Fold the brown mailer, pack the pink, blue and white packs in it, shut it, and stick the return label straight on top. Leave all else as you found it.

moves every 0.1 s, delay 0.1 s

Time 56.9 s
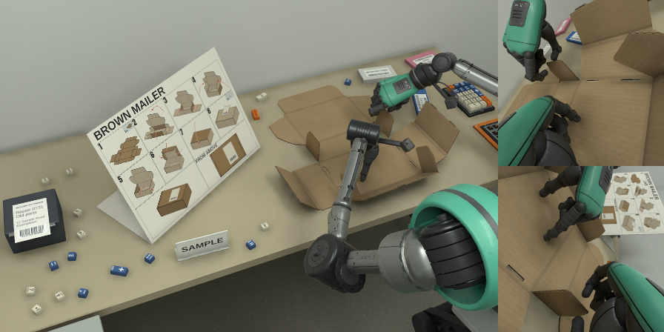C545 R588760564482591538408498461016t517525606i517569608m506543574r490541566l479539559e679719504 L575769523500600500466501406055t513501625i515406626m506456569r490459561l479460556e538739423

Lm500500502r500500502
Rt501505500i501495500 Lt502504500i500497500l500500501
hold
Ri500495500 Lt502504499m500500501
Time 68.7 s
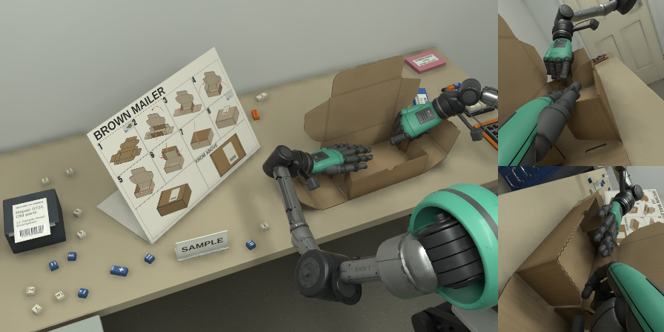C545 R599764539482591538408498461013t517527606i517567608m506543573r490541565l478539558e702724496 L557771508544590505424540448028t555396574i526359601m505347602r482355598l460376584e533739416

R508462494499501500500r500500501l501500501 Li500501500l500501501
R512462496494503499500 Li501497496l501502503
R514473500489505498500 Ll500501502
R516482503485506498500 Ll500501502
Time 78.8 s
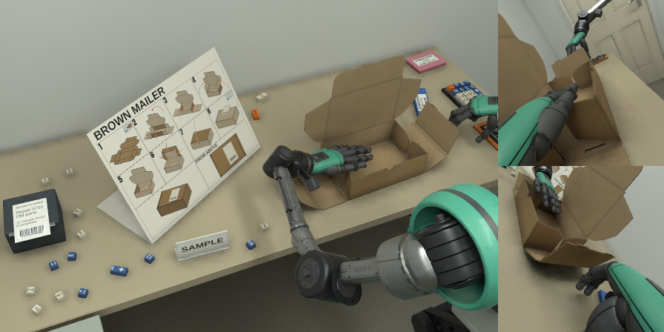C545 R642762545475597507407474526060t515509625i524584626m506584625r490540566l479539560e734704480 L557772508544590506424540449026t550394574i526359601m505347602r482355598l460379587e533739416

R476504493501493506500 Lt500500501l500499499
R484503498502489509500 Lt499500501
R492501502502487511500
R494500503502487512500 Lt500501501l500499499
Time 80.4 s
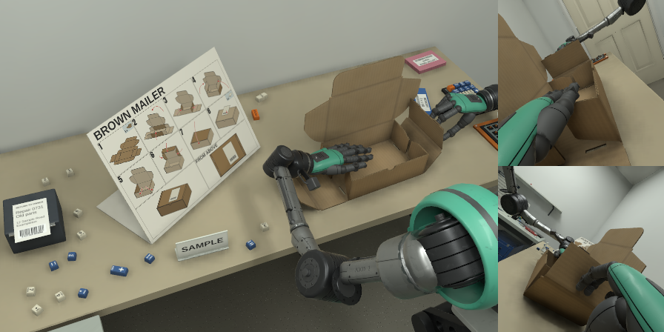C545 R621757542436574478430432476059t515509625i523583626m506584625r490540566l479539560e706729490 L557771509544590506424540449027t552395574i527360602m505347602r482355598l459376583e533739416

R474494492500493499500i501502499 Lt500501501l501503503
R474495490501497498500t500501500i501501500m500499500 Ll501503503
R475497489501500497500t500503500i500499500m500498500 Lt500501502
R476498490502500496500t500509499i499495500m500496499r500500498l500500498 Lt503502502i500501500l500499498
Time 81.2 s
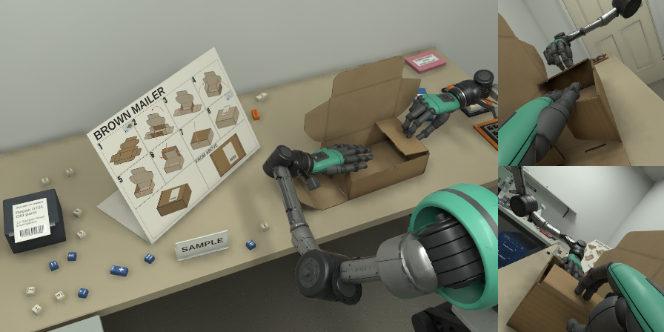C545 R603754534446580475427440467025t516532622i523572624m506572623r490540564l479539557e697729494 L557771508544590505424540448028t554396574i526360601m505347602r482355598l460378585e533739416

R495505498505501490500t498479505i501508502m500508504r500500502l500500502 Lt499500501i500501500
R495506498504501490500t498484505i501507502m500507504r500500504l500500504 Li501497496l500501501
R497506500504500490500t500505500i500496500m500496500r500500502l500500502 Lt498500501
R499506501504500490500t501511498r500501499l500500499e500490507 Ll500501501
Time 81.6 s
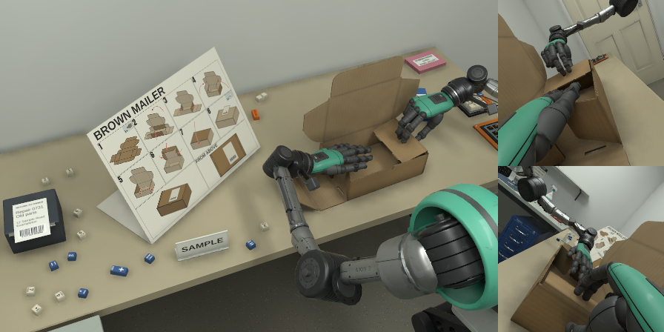C545 R601756533460590482418456463039t515520625i524574626m506575626r490540565l479539559e697725497 L557772508544590506424540449027t553396574i526360602m505347602r482355598l460377584e533739416

R501507502505500489500t500502499i500497500r500500501l500500501 Lt498500500i500497496l500501501
R502506502505500490500i500498500l500500501 Lt499500500l501501502
R501505501503500493500m500498500 Li500501500
Lt501500501i500497496
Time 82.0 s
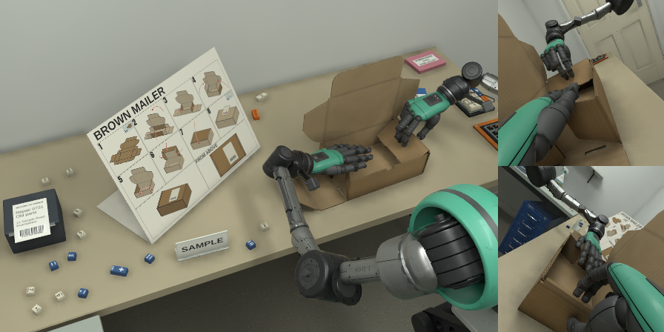C545 R602758534473595488413470460031t515525624i524571626m506571625r490540566l479539559e697722499 L557772508544590506424540449027t551395574i526359601m505347602r482355598l460377585e533739416

hold
R501503501500500499500i500497500m501497500 Lt499500501l499500500
hold
Rm500496499 Ll499499499
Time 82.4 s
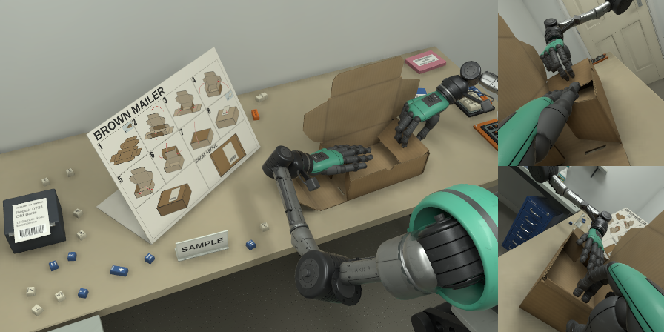C545 R602758534474596489413472460031t515524624i524570626m507571626r490540566l479539559e697722499 L557772508544590506424540449027t553395574i526359600m505347602r482355598l460377586e533739416

Ri499497499m500496499 Lt498500501i500501500l500501500
Rt500502500m500498499 Lt497500501i501497496l501501501
R502505501501500498500t500504501i500498500m500499500 Ll501500500
R503506501501500497500t500504500i500499500 Lt498500501
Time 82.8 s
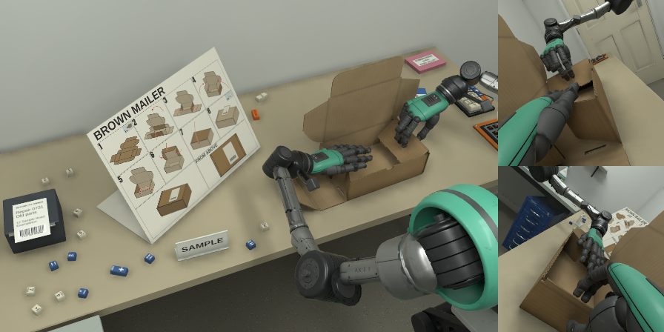C545 R602758534475596489412472460030t515525624i524570625m507571625r490540566l479539559e697722499 L557772508544590506424540449026t551395574i526360602m505347602r482355598l460377585e533739416

R503507501499500500500t500504500i500499500m500499500 Li500497496
R503507501497500505500t500505500m500499500 Li500501500l499500500
Li500497496
Rt500504500
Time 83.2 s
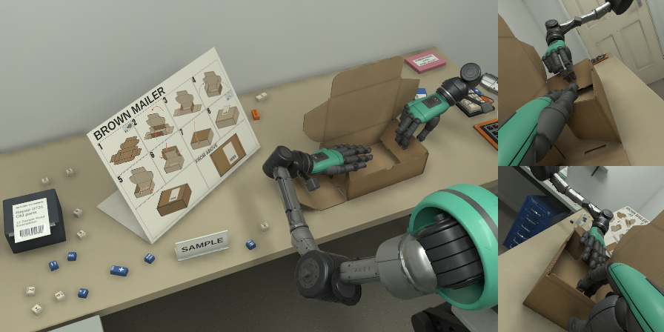C545 R603760534472595487413470461026t515531624i524571626m507572626r490540566l479539559e698723498 L557772508544590506424540449026t550395574i526361602m505347602r482355598l460377585e533739416

Rt500504500
Rt500504500
Rt500504500 Li500501500
Rt500504500 Li500497497
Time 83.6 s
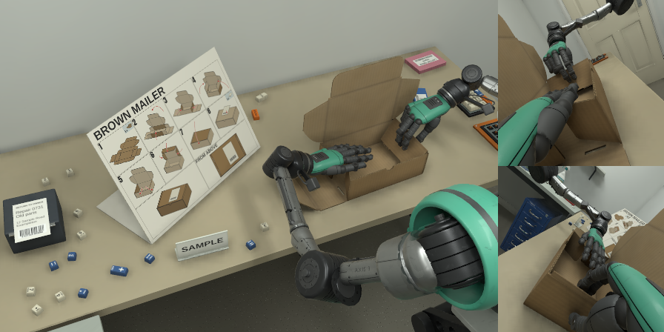C545 R603761534472595487413469461021t515536625i524571626m507572626r490540566l479539559e698723498 L557772508544590506424540449027t550395574i526359600m505347602r482355598l460377585e533739416

Rt500504500 Ll500500499
Rt500500499
Rt502516493i499489497m499490496r500500498l500500499 Li500500499l500501500
Rt504532483i498481494m499482493r500500497l501500497 Lt499500500i500500499
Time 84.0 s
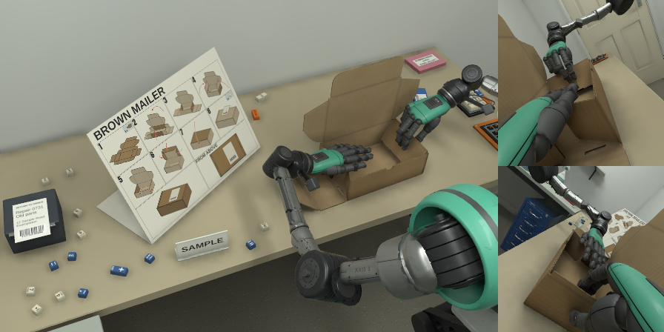C545 R603761534472595487413469461019t515537625i524571626m507572626r490540566l479539559e698723498 L557772508544590506424540449028t550395574i526357598m505347602r482355598l460377584e533739416

Rt504532483i498481494m499482493r500500498l501500498 Li501500500l500501501
Rt501511496i499494499m500495499r500500501l500500501 Li501497496l500499499
R500500501t500499500i500499500m500498500
Rt502517493i499490498m500489497r500501500l500501500 Lt499500501i499500500
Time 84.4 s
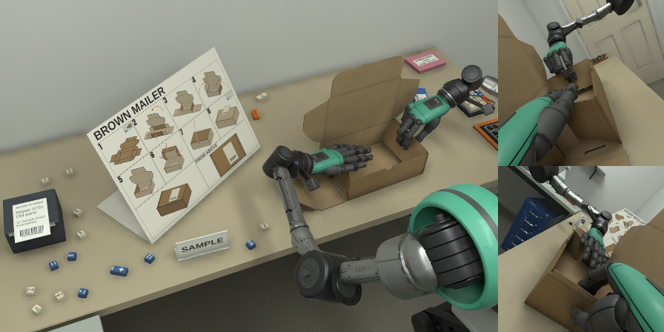C545 R603761534472595487413470461013t515541623i524569625m506569625r490540564l479539558e698723498 L557772508544590506424540449026t550394574i527359600m505347602r482355598l460377584e533739416

Rt505532482i498480494m499481492r500500497l501500497 Li500501500
Rt506539476i497477492m499477490l501500497 Li500497496
Ri497477492m499478490r500500497l501500498 Ll500500501
Rr500500497l500500498
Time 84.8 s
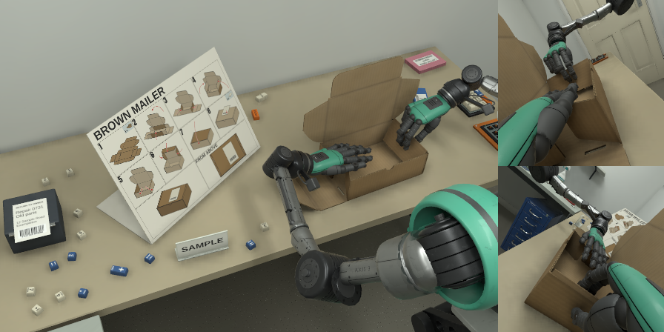C545 R603761534472595487413469461010t515542622i524568625m507568625r490540562l479539556e698723498 L557772508544590506424540449026t550394574i526361602m505347602r482355598l460376583e533739416

Rl500500498 Ll500501503
Rr500500497l500500498 Ll501503504
Ll500502502
Rr500501498l500501498 Ll500501502
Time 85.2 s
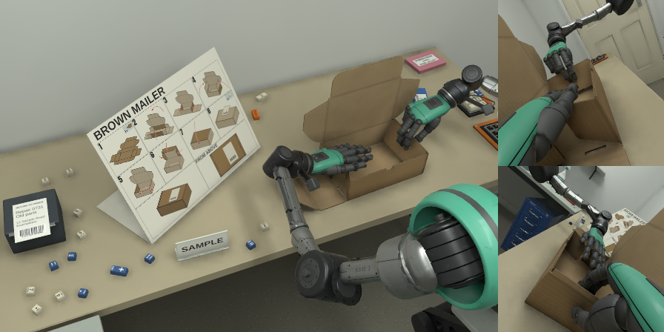C545 R603761534472595487413470461010t515542622i524568625m507568625r491540560l479540554e698723498 L557772508544590506424540449026t550394574i526360601m505347602r482355598l460377586e533739416

Lt499500501l499500500
Ll500500499
Rr499501498l500501499
Lt499500501
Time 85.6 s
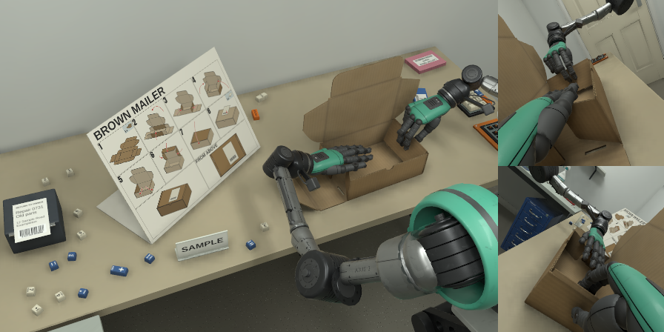C545 R603761534472595487413470461010t515542622i524567625m507568625r491541558l479541552e698723498 L557772508544590506424540449026t551394574i526359601m505347602r482355598l460379588e533739415

Ll500498498
Rt506536477r500502499 Lt500501501l500499499
Lt500501501l500499498
R499499500 Ll500499499
Ll500500499
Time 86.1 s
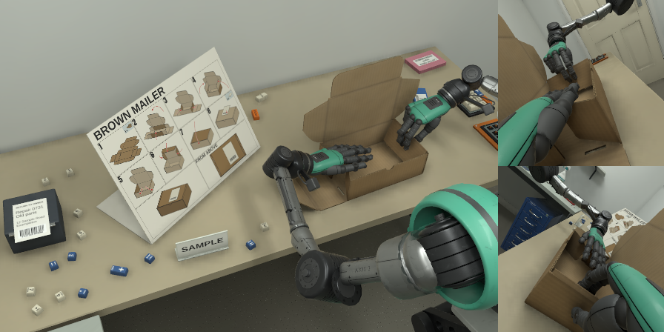C545 R603761534472595487413470461010t516542622i524567625m507568625r490543556l478541551e698723498 L557772508544590506424540449027t551395574i526359601m505347602r482355598l461378585e533739416

Li500501500l499500500
Li501497496
Lt499500501l499499499
R499502501 Ll500499500
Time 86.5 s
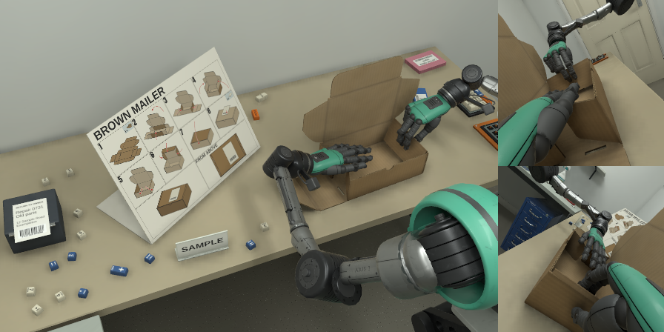C545 R603761534472595487413470461010t516542622i524567625m507568625r490543556l478541551e698723498 L557772508544590506424540449027t552395574i526361602m505347602r482355598l460377584e533739416

R499505501 Ll500501501
R499507500 Li500497496l501501502
R499510500 Lt498500500i500501500
R499512500 Li500497496
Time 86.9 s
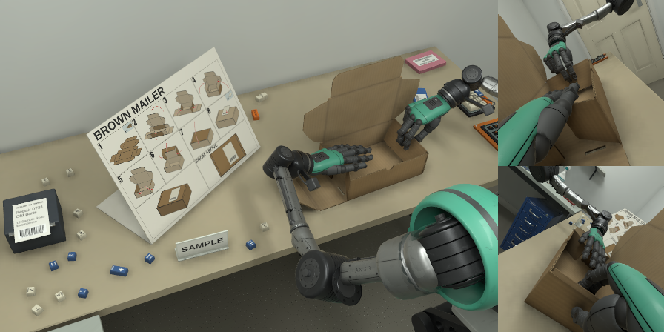C545 R603761534472595488413469461010t516543622i524567625m507568625r490544556l478541551e698723498 L557772508544590506424540449027t551395575i527359601m505347602r482355598l460377585e534739416

R499515500 Lt498500500l500502502
R498518500500500497500 Ll500503503
R498520499501500493500 Ll500502502
R497521499501500490500 Ll500500499
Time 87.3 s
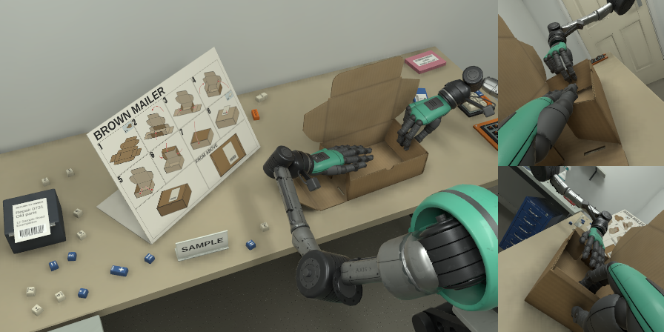C545 R603761534471595490414469460008t516543622i524566625m507567625r490544557l478541551e698723498 L557772508544590506424540449026t548394574i526359601m505347602r482355598l460379587e534739416

R497522499501500488500 Lt500500501i500501500l500499498
R496523499501500488500 Lt501500501i500497496l500498497
R496524498500501488500 Ll500499499
R497525498499501490500
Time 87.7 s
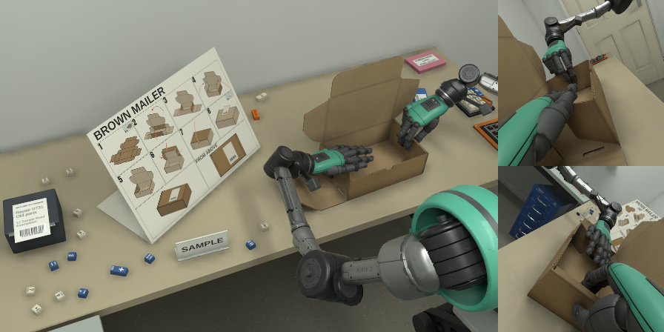C545 R603762535483599497411483458002t517545621i524562624m507562624r490544556l478541551e696721500 L558772508544590505424540448026t549394574i526360602m505347602r482355598l460378585e534739416

R497525499 Lt501501500
Lt502501500i500501500
Lt501501500i501497496
Lt500500501
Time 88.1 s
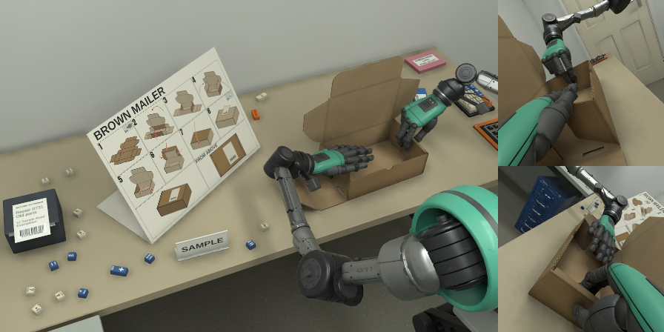C545 R603762535487599499410488458002t517545621i524562624m507562624r490544555l478541551e696720500 L558772508544590505424540448026t550394574i526361602m505347602r482355598l460378585e534739416

hold
Li500497496
R497525499497500494500t503527485i498488495m499488494 Lt501501501
R497524498498501492500t502522489i498491496m499491495 Lt502502501i500501500
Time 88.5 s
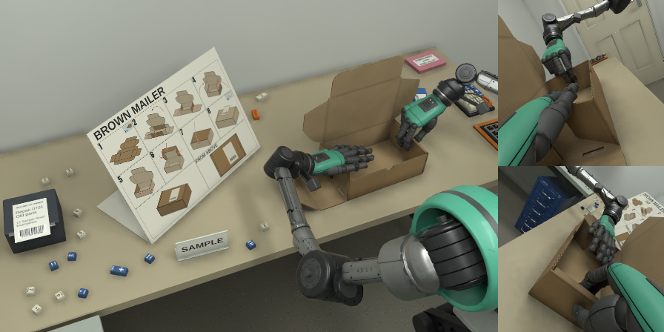C545 R603762535487599499410488458002t517545621i524562624m507562624r490544555l478541551e696720500 L558772508544590505424540448026t550394574i527359600m505347602r482355598l460378585e534739416

R496524498499501490500t502518492i498493497m499493496 Lt503502501i500497496
R496524498500500489500t501515494i498494498m499494497 Lt501501500l500500501
R497523498499500491500t501513495i499495499m499495498 Lt499500500
R498523499t501513494i499497499m499497498 Ll499500500
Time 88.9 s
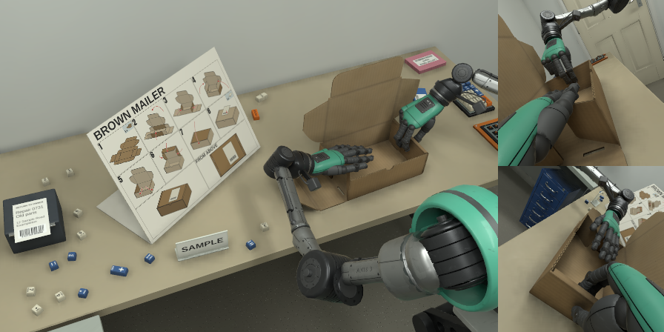C545 R603762534496600502409497458004t516542622i523562624m506562623r490544554l478541551e694719502 L558772508544590505424540448027t551395574i526359601m505347602r482355598l460377585e534739416

Rt501513495m500498499 L499507501
R499523500 Lt499499500i500501500l499499498
Rt501513495i500499500 Li501497496l500499499
Rm500499500 Ll501500500
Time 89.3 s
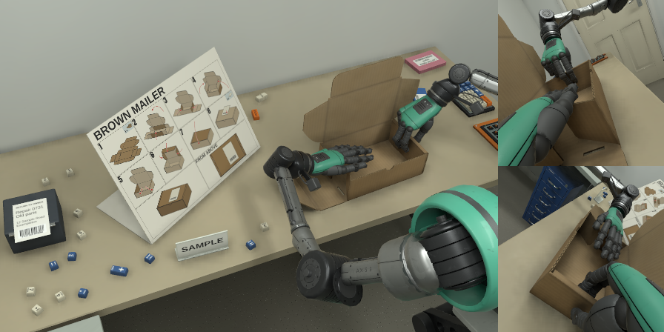C545 R602763534497600503409498458005t516541623i522561623m506561623r490543554l478541551e693719502 L558772508544590505424540448025t549394574i526361602m505347602r482355598l459377584e534739416

Rt501513495 Lt500501501
Lt501501501i500497496l500500499
Lt503502501i500501500l500501500
R501523499 Li500497496l500500501
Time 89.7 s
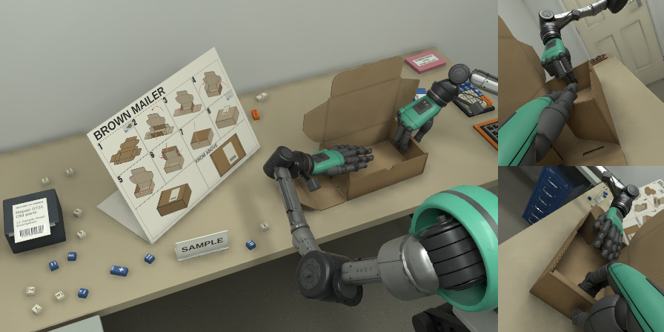C545 R602763534497600503409498458006t516541623i523561624m506562623r490543554l478541551e693719502 L558772508544590505424540448026t550394574i527359601m505347602r482355598l460377584e534739416

Lt502501501l500499500
R501522500t500508498r500500501 L499506501t501501501l500501501
R501520500t500501500i500499500m500499500 L499503501t500500501l501502502
R501518500t500499500i500501500m500501500r500500501 L499500501i500501500
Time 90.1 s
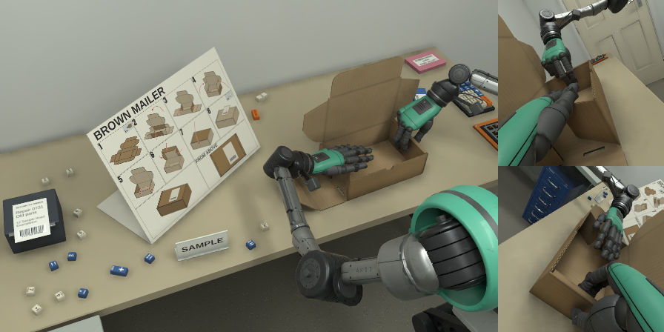C545 R602763534497600503409498458006t516540623i523561624m506561623r490543553l478541551e693719502 L557772508544590505424540448027t551395574i526359600m505347602r482355598l460377585e533739416

R501516500t500499499i500502500m500502500r500500501 L500498502i500497497l500500499
R503504500495500500500t500503499i500501500m500501500 L500491502
R507478501491500508500t500503499i500501500m500501500 L499479501t503501500
R506458500489504512500t501499499i500505500m500505500 L493469498500499501500t504501499i500500499l500499500
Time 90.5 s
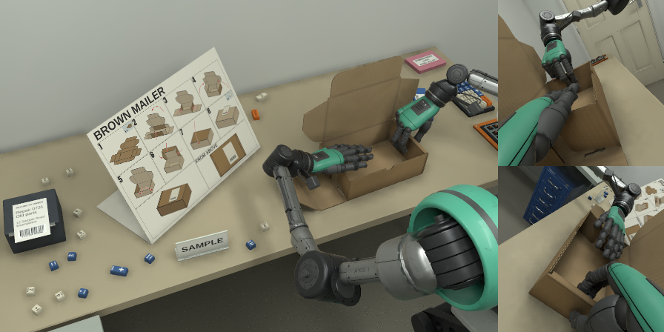C545 R602762534496600500409496458010t516537623i523562624m506563623r490543554l478541551e694719502 L557769508544590504424540448028t551395575i526358599m505347602r482355598l460378585e532739415

R498457496492512508500t500484500i500513501m500512501r500499504l500499501 L483464493501497505500i500500499l500500501
R487474490496520499500t499477502i501518502m500517502r500498507l501498505 L471463489501494509500i500500499l500500501
R478489487499527491500t499479502i501517502m500516502l500499504 L462465486502491512500i501497496
R474498486501532487500t499487501i501509501m500509501r500497504 L457466486502490514500
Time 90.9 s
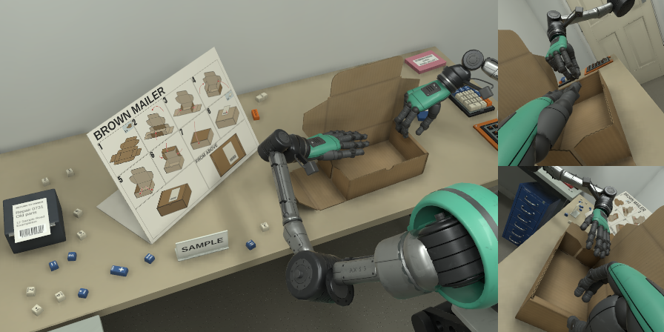C545 R600748532488599493403487478042t515521624i523579625m506578625r491541559l478540554e698716502 L548754505535593508424533444028t555396574i526360602m505347602r482355598l460377585e525734410

R472501486502533486500i500502500m500502500r499499505l500500502 L456467485502490514500l500499499
R476501488502529489500i500498500 L463471488502491512500
R486500493501517494500r500501503 L479484493501495507500i500497496l499499498
Rl500500502
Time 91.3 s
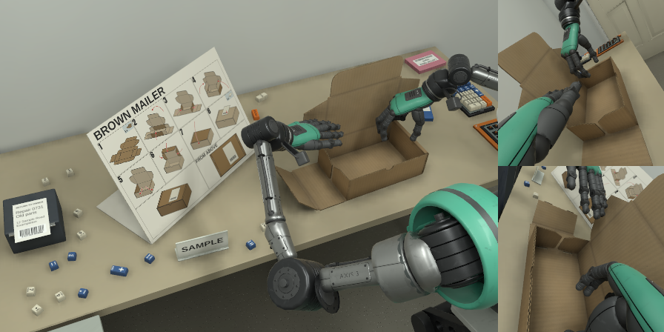C545 R590748527504600497402504520056t515512625i524583626m506583625r490540565l478540557e692715504 L531742500516598515428522434028t555396574i527360601m505347602r482355598l460376585e518728403

Rr500500501
Ll500499499
Rl501500501
hold
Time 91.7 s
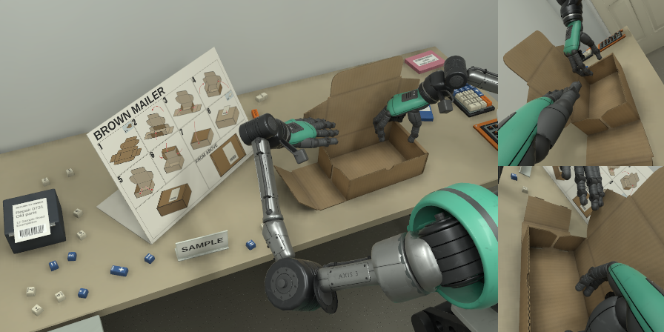C545 R590748527504600497403505522056t515512625i524582626m506582625r490540566l478540559e691715504 L531741500515598514428521434028t555396574i526360601m505347602r482355598l460377586e518728403

R501501499 L500501499l500499498
R501501499
hold
Ll500499499
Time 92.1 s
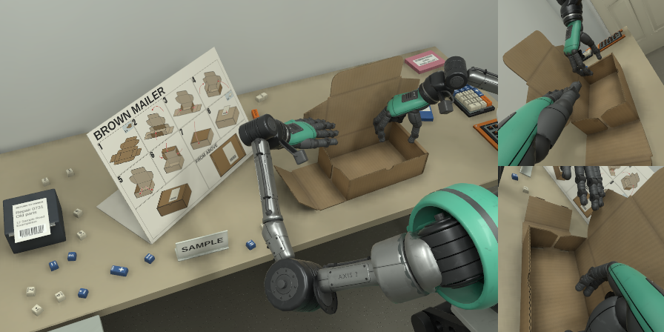C545 R590748526504600497402504522056t515512625i524582626m506582625r490540566l479540559e692715504 L531742500515598514428521434028t555396574i526360601m505347602r482355598l460378587e518728403

hold
Ll500499499
Lt507505503i500501500m500501501
Lt522527517i499510510m500510509r501517514l500505505
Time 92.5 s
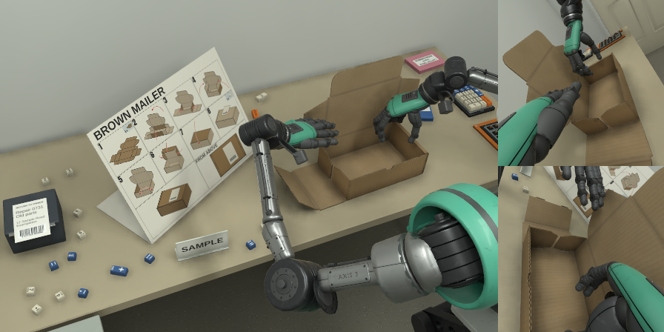C545 R590748526504600497402505522056t515512625i524582626m506582625r490540566l479540559e692715504 L531742500515598514428521434028t557397575i526360602m505347602r482355598l460377585e518728403

Lt518556535i498523518m501524518r504566521l504531518
Lt487581545i498525517m502538520r507596490l513569508
Lt442588532i499522512m502535513r507578454l517574473
Lt448560514r504534451l510547458
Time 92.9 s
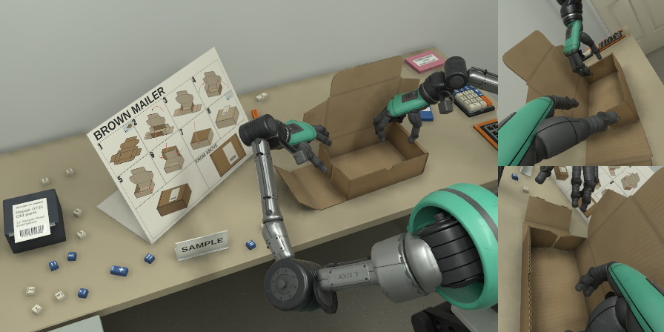C545 R590748526504600497402505522056t515512625i524582626m506582625r490540566l479540559e692715504 L531742500515598514428521434079t552481624i524389622m506386624r489454592l471450593e518728403

Lt465532499m500508501l507511470
Lt487511497r500500492l503500490
Rt500498499i500502499m500502500 L499500500t494499500i500502501m500502500l502499495
R497504499501503500500 L495502500500502499500t497490501i500507501m500507500
